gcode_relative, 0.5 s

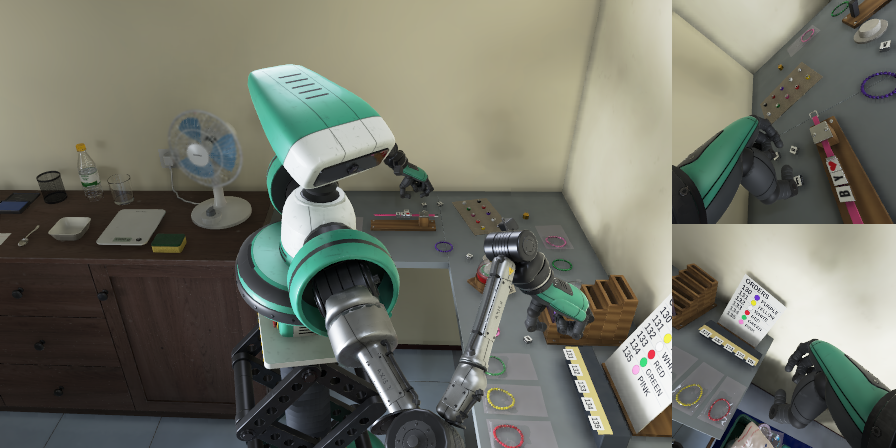R 389 -320 317, 1 1 -100, 97 -26 0, 17, tips 17 24 106, 17 69 108, 6 43 74, -10 40 66, -21 39 60. L 442 604 75, 0 9 -100, -100 6 1, 16, tips 17 -25 106, 17 -69 108, 7 -43 74, -10 -40 66, -22 -39 59. Base. Camera -112 -980 1022, 15 83 -53, 98 -19 -3

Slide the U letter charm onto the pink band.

T2 G91 G1 X15.5 Y10.3 Z-10.4 A-3.0 B-0.4 C24.2 S16.8
